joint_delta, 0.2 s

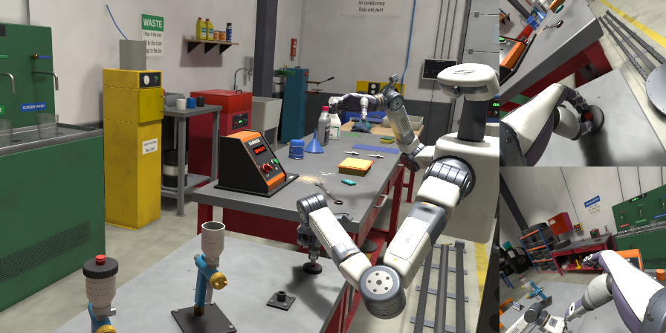R joints 66 50 -24 126 85 -58 74, 451 -77 470, -1 90 -43, 94 16 31, 96, tips 15 -12 123, 21 106 124, 4 106 125, -13 107 122, -28 104 102. L joints 12 50 -13 123 76 -80 -31, 414 217 44, 0 0 -100, -36 93 0, 22, tips 15 -28 124, 24 -65 126, 6 -66 125, -10 -40 65, -22 -39 59. Torso joints 609. Base. Camera -90 1501 654, 49 -84 -24, -86 -51 5

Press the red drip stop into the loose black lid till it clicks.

L494498497496495506494501t500500500i500500500m500500500r500500501l500500500
